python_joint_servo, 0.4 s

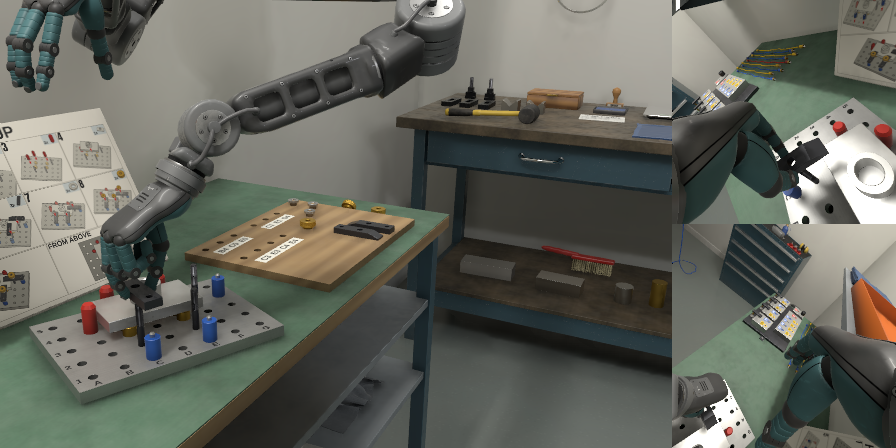R joints 47 7 -38 89 12 -93 37, 635 -48 371, 0 0 -100, 100 0 0, 96, tips 15 -12 123, 21 106 124, 4 106 125, -13 107 122. L joints 53 15 -77 58 44 -38 23, 644 27 108, 0 0 -100, -87 49 0, 9, tips 17 -30 124, 16 -64 125, 6 -45 63, -10 -43 56. Torso joints 553. Base. Camera 1303 565 471, -88 -35 -32, -38 93 1
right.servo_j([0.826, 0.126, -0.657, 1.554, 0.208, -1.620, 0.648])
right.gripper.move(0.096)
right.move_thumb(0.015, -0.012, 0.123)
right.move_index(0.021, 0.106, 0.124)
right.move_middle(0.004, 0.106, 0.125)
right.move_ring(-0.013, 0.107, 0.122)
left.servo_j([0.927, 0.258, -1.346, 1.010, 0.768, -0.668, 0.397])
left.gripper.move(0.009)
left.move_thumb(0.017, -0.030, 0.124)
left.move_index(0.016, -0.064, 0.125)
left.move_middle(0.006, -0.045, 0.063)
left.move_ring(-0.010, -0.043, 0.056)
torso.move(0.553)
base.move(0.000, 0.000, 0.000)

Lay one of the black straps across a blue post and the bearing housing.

right.servo_j([0.825, 0.126, -0.657, 1.553, 0.209, -1.619, 0.648])
left.servo_j([0.921, 0.243, -1.349, 0.975, 0.766, -0.643, 0.384])
left.gripper.move(0.000)
left.move_thumb(0.019, -0.059, 0.112)
left.move_index(0.020, -0.035, 0.112)
left.move_middle(0.006, -0.044, 0.064)
